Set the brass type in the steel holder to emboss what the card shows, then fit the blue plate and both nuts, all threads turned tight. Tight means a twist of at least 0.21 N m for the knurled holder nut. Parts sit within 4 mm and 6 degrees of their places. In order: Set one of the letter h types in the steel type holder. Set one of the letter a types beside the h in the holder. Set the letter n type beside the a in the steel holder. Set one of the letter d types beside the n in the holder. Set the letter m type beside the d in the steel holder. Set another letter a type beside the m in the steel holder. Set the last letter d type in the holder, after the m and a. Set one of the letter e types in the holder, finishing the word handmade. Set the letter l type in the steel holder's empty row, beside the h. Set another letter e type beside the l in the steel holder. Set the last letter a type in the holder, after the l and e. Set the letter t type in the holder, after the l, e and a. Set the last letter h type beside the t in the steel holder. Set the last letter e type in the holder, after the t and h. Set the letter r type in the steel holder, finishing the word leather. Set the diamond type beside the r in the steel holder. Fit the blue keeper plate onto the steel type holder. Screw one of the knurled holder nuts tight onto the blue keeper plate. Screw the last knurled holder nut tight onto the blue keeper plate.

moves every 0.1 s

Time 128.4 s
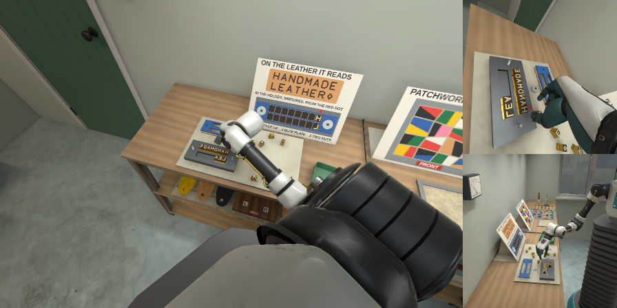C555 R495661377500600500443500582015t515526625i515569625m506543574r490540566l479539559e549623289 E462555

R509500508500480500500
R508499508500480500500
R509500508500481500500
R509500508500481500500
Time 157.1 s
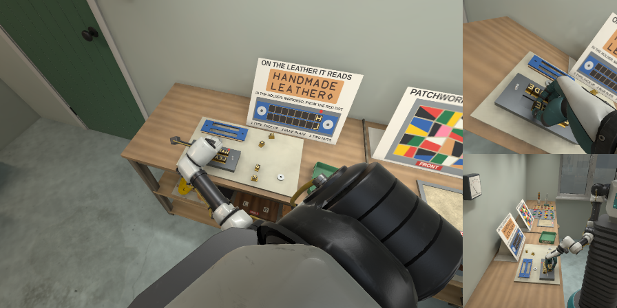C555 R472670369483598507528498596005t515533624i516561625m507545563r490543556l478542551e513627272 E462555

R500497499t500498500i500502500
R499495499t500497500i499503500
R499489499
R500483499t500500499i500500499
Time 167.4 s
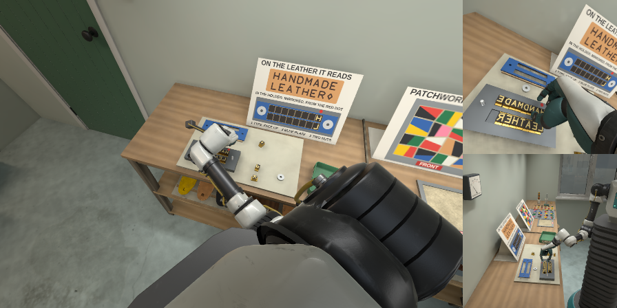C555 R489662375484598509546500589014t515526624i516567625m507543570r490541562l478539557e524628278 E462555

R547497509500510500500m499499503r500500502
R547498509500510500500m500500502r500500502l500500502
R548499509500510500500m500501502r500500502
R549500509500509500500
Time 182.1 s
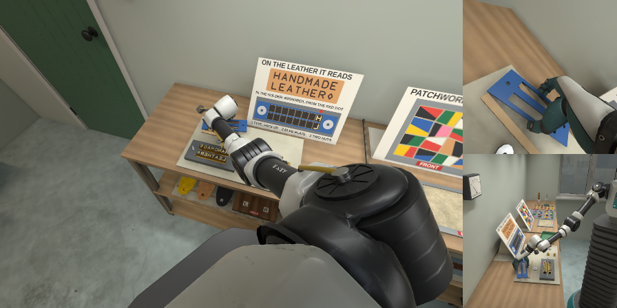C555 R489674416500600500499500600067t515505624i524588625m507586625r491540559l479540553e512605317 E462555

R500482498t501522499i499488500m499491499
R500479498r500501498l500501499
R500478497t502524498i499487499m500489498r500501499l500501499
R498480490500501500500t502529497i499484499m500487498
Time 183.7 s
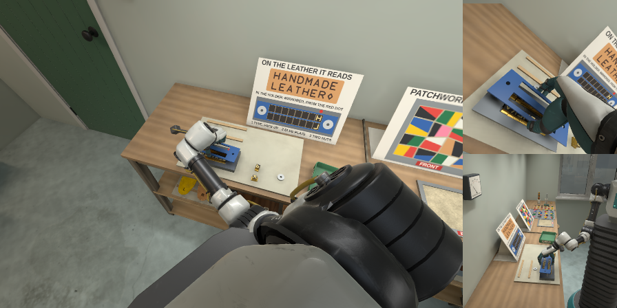C555 R479664374500600500528500596067t515505624i524588625m506586625r490543556l478542551e511626280 E462555

R498501494m500491499
hold
Rt502526497i499486499m500489498
Rt502530496i499484499m500487498
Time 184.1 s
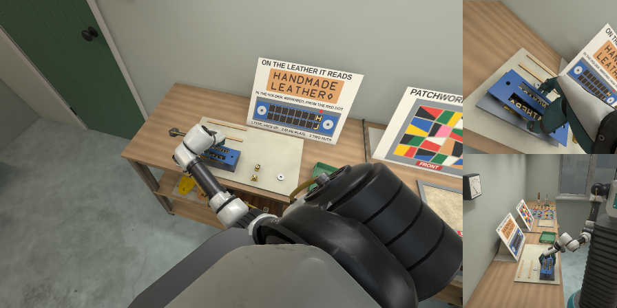C555 R478665372500600500529500596067t515505625i524588625m506586625r490543556l478542551e511626279 E462555

R499499500498497500500t502531496i499483499
R499500501496493501500t502529496i499484499
R499501502495492501500t502527497i499485499m499488498
R500502501495495501500t501525498i499486500m499489499
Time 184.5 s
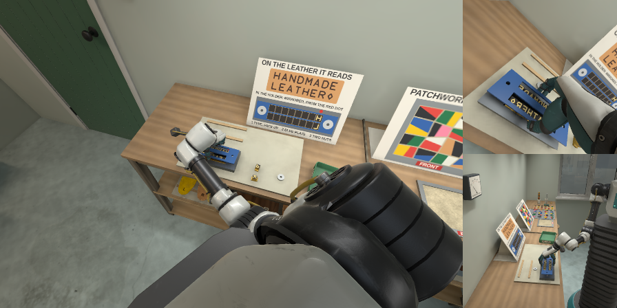C555 R478666372500600496522504597067t515506624i524588625m506586625r490543556l478542551e512626281 E462555

R500503500496499501500t501523498i499488500m500490499
R500502501496500502500t501521499m500491499
R500501500497500502500
R500501498498500501500
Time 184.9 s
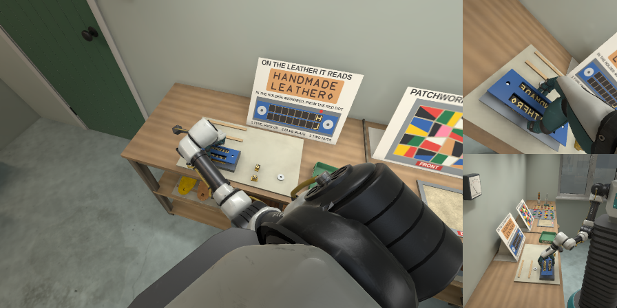C555 R478667373497599490521511597067t515505624i524588625m506587625r490543556l478542551e513625283 E462555

Rt502525498i499486500m500489499
R500500500t502528497i499485499m500488498
R499500500t502529496i499484499m500487497
R499500498t502530496
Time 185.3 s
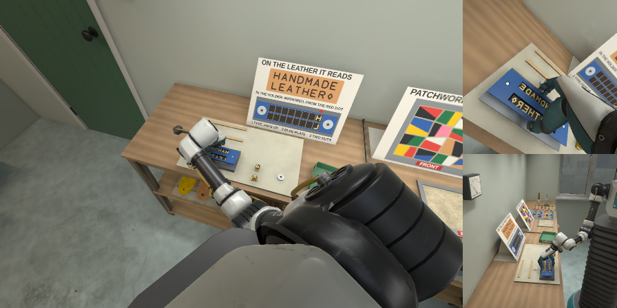C555 R478668373497599489521512597067t515505624i524587625m506586625r490543556l478542551e513625284 E462555

R499500498501500499500t502529496m499488498
R500500499502500499500t502527497i499486499m499489498
R500500499503500499500t502525498m499489499
R500500497504500499500t501522499i499488500m500491499
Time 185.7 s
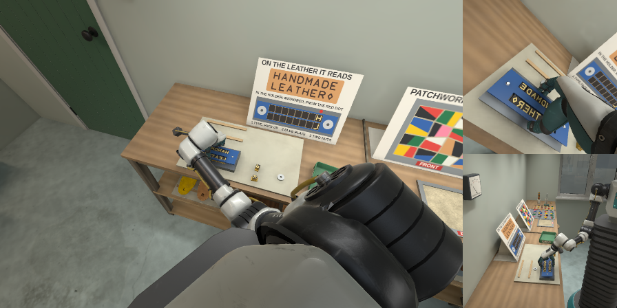C555 R478669372498600491521509597067t515505624i524588625m506586625r490543556l478542551e513625282 E462555

R499500497505500499500t501520499i499490500m500492499
R499500498506500498500t501519499m500493499
R499501498505500498500t501521499i499488500m500491499
Rt501524498i499487500m500490499
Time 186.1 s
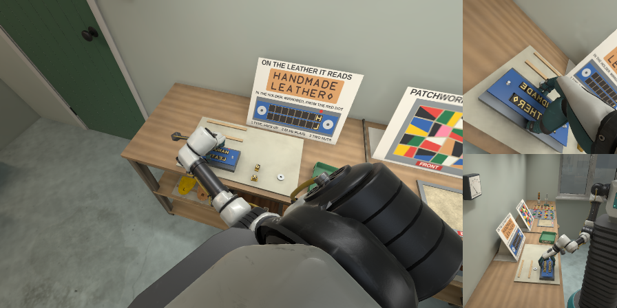C555 R478670372500600497521502598067t515505624i524588625m506587625r490543556l478542551e512626279 E462555

R500500499501500500500t502525498i499486500
Rt502526497m500489498
Rt502527497i499485499
Rm499488498
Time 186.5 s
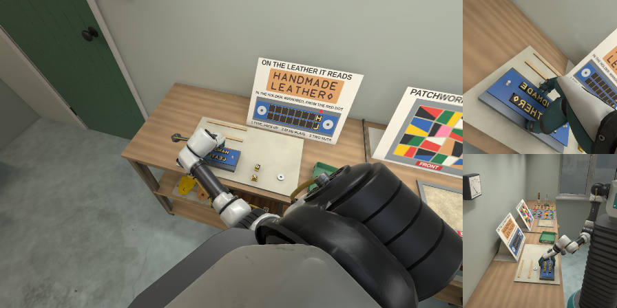C555 R478670372501600499521501598067t515505624i524588626m506586625r490543556l478542551e512626279 E462555

hold
Rt501520499i500489500m500492499
R499498499t500507500i500496500m500497500
R499497499t500499500i500501500m500501500
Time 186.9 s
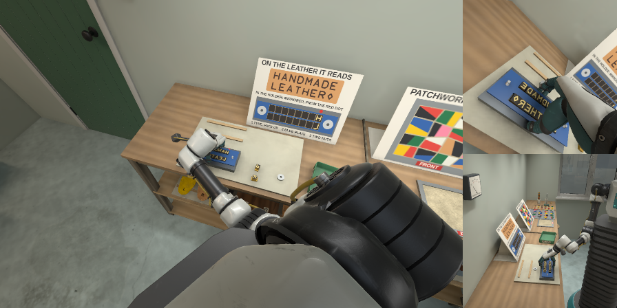C555 R478670372501600499521501598068t515504624i524588625m506587625r490543556l478542551e512626279 E462555

R499496499t500497500i500503500m500503500
Rt500496500i500505500m500505500
R500495499t500496500i500506500m500507500r500500503l500498504
R500493499i500503500m500504500r500499504l500499503
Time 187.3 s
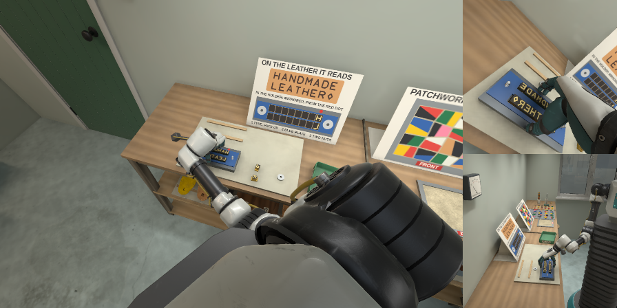C555 R478669372501600499521501598079t515499624i524594625m506593625r490543558l478541553e512626279 E462555

R500487499t500499500r500498507l501498505
R499483499l500500503
R499482499t500501500r499500503l500500503
R500484499r500500502l500500502
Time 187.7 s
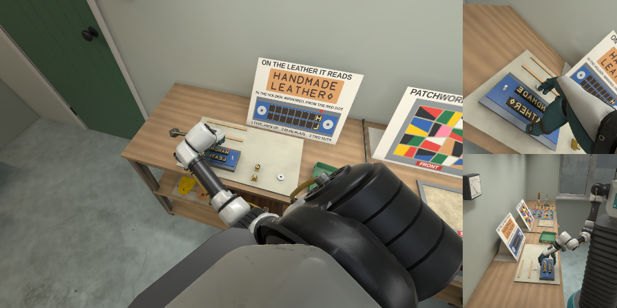C555 R478664372501600499521501598080t515499624i524594625m506594625r490541563l478540557e512626279 E462555

R500489499r500500502
Rl500500501
Rr500499501l500500501
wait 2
Ri499500500m500499500
Rt500497500i498503500m499488499
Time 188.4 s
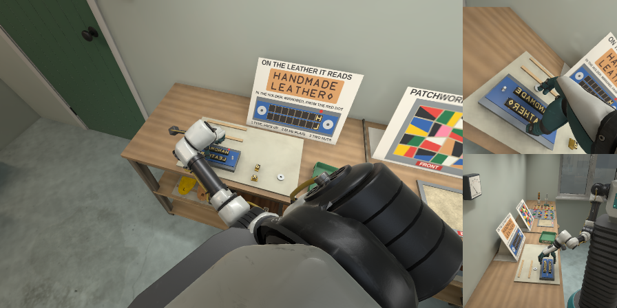C555 R478662372501600499521501598079t515500624i524594625m506594625r490540566l478540559e512626280 E462555

Rt500493500i495508500m499462481
Rt500490499i493510499m500455462
Rt500492499i494507498m501470457l501499501
Rt500495499m501488474
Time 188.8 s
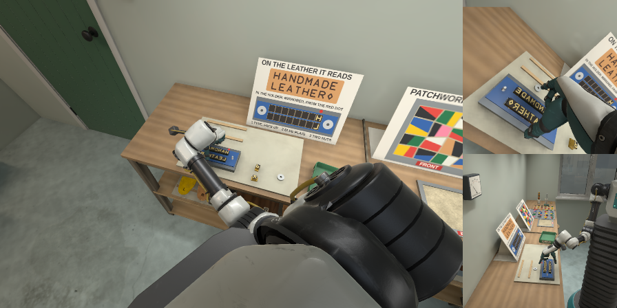C555 R478662372501600499521501598071t515490623i517604624m505547588r490540566l478539559e511626280 E462555

hold
Rm500499494
hold
R504499497t500511501i499488501
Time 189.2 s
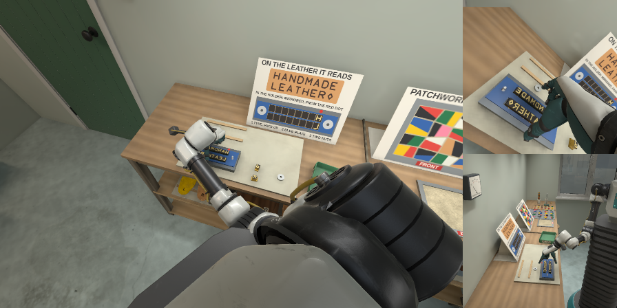C555 R478662372501600499521501598072t515488623i516605624m506544575r490540566l479539560e511626280 E462555

R512500494500499500500
R522502491500498500500t500513500i500488499
R530503489501498500500t500510496i500487488
R535504486501498500500t500512490i501486483
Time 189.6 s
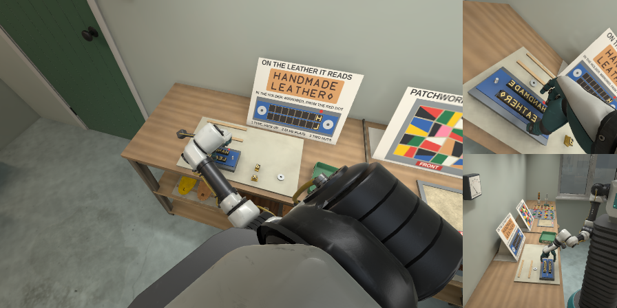C555 R484663370501600499519501598050t515502624i515590624m506544574r490540566l479539560e520628276 E462555

R538504484500497500500t500512484i501489486
R539503484500497500500t501510487
R541502484500497500500t501508492i501497498
R540500485500497500500t500503497i500497499
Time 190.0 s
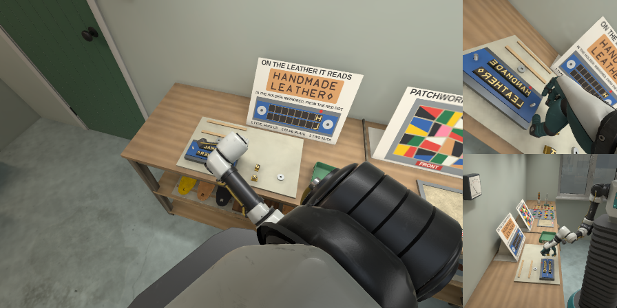C555 R502665363500600500515500599027t516518607i516575608m506544574r490540566l479539560e539629271 E462555

R540499485500497500500t500501499i500499500
R540499485500497500500t500504499i500496499m500500499r500500499l500500499
R540499484500497500500t500502500i500499500m500499500r500501500l500501500
R540499485500497500500t501504499i501495499m500500499r500501499l500500499
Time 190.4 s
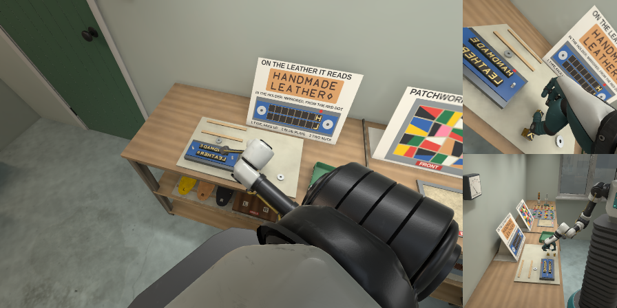C555 R518665357500600500511500599021t516521606i517572607m506544574r490540565l479539559e563623268 E462555

R539500485500497500500t500499500i500500501m500500501r500500501l500500501
R540502485500497500500i500502501
R540505485500497500500
R537508485500497500500
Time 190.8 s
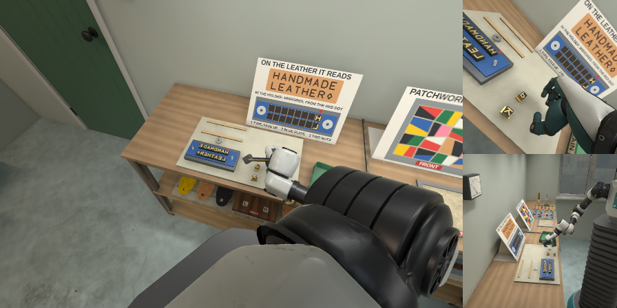C555 R533666352500600500507500600022t516521606i517572608m506544575r490540566l479539560e589604270 E462555

R535512486500497500500
R529513488m500500499
R523512491500498500500
R514508494
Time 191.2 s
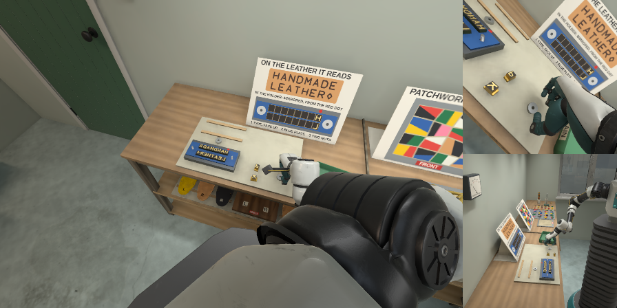C555 R546671347500600500503500600023t516520606i517573608m506544574r490540566l479539560e601587273 E462555

R506503498
hold
hold
R499499500
hold
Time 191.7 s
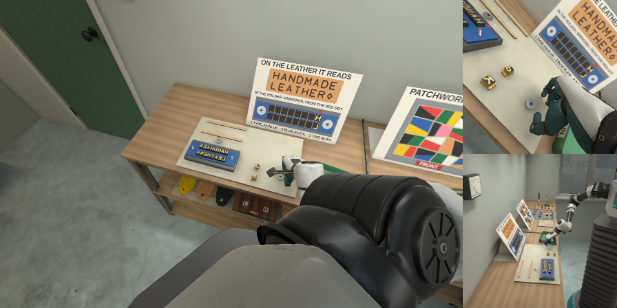C555 R550672346500600500502500600023t516520606i517573608m506544574r490540566l479539560e602585274 E462555

hold
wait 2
R497499501
hold
hold
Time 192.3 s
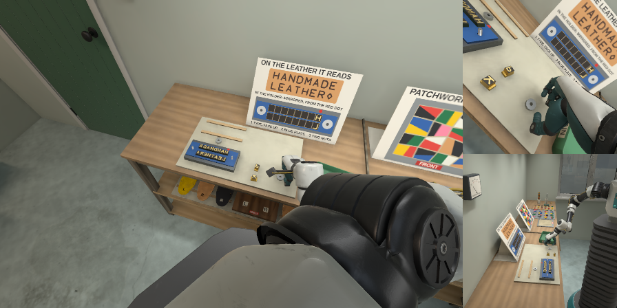C555 R549672346500600500502500600023t516520606i517573608m506544574r490540566l479539560e602586274 E462555

hold
R496505501
R493510502
R492514502
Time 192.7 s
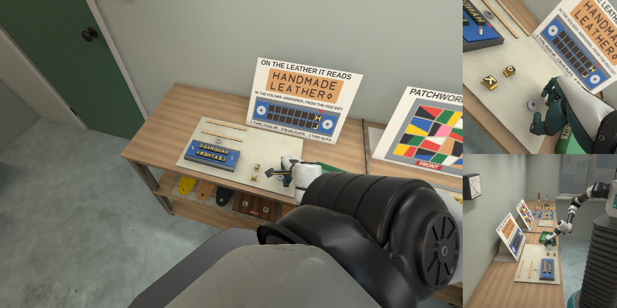C555 R548674346499600500502500600023t516520606i517573608m506544574r490540566l479539560e599591270 E462555

R494514501500500499500t501506500i500494500
R496512501t501512500i501488500
R498509500i501489500
R499505500t501507500i501495500
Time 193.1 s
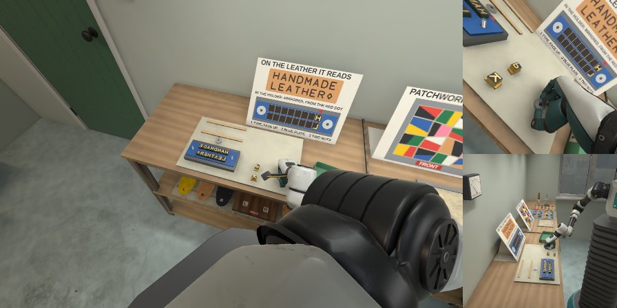C555 R547680347500600500502500600011t517528606i517565608m506543574r490540566l479539560e594600265 E462555

Rt500496500i500498499l500500499
R500503500t500498498i501495497m500500498r500500498l500500498
Rt500502498i501492497m500500497r500500497l501500497
Rt500505498m500500497r500500497
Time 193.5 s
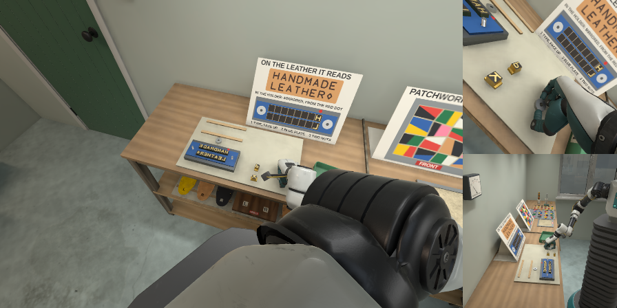C555 R547680347500600500502500600013t517526605i518564607m506543572r490540565l479539559e593600265 E462555

Rt501506499i501493499m500500497r500500497l501501497
Rt501506498m500500497r500500497
R500499500i501491498m500500497r500500497l500500498
R499496500t500505498m500500497r500500497l500500498
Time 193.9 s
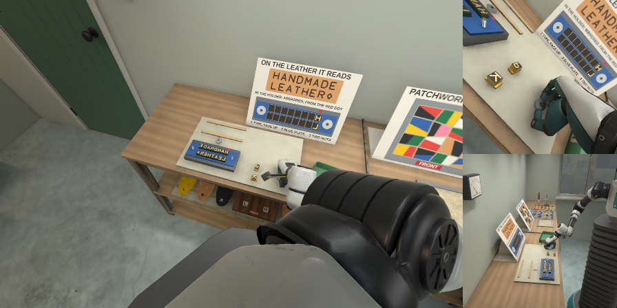C555 R547680347500600501502499600011t517528606i518564608m506544568r491540561l479540555e593600265 E462555

R500490500
R499484500i502491496m500500497r500501497l500501498
R493479502500499500500
R483477505
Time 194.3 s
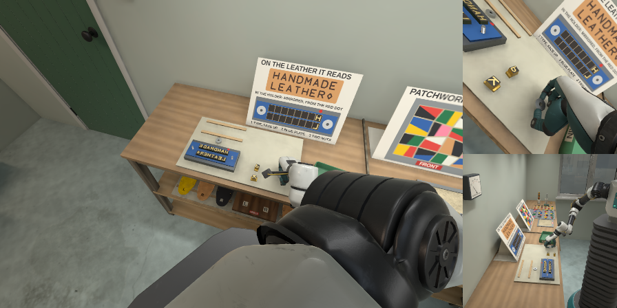C555 R546675347500600500502500600011t518528607i518564609m506544565r491541558l479541553e597594269 E462555

R472478510499497500500t500505497m500501498r499501499l500501499
R461481515500496500500
R454484519500496500500
R450486519500496500500r500501499l500500499
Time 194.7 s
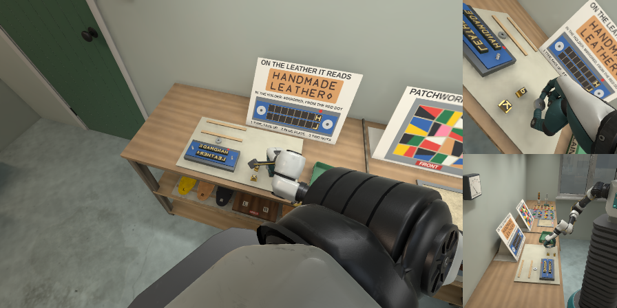C555 R532667352500600500498500600012t518528607i518564609m506545563r490541557l478542552e588605270 E462555

R449489520500495500500
R450495520500495499500
R451499520500495499500
R453501518500495500500
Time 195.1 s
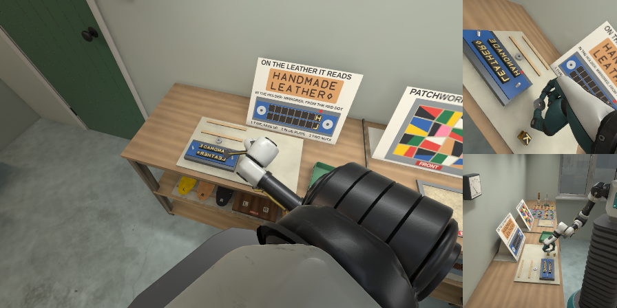C555 R515665360500600500492500600012t518528607i518564609m506545563r490542556l478541551e561623271 E462555

R460503515500496500500
R468505512500497500500
R479505508
hold
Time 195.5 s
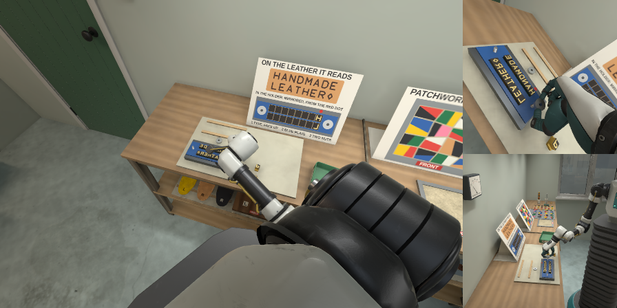C555 R499667366500600499486501599012t518528607i518564609m506545563r490542556l478541551e544628274 E462555

hold
hold
hold
hold
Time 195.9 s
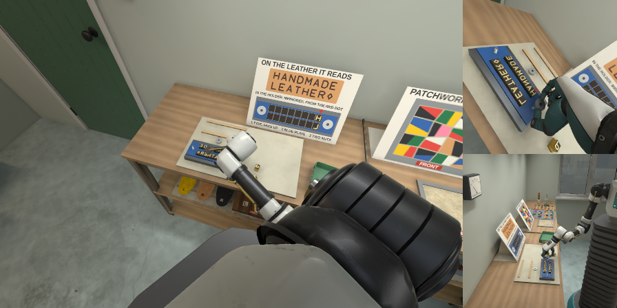C555 R499667366500600500486500599012t518528607i518564609m506545563r490542556l478541551e544628274 E462555

R500499499
hold
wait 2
R500501499
R500504499
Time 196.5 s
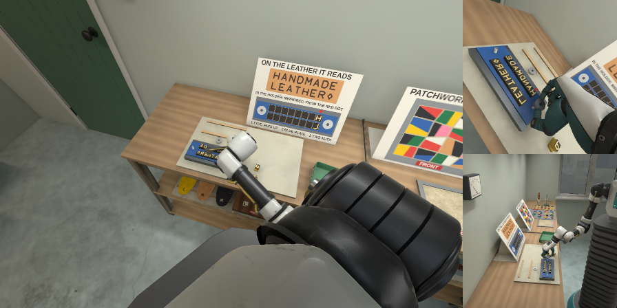C555 R499668366500600500486500599012t518528607i518564609m506545563r490542556l478541551e544628273 E462555

R500505499
R499504499
R499503500
R499502500
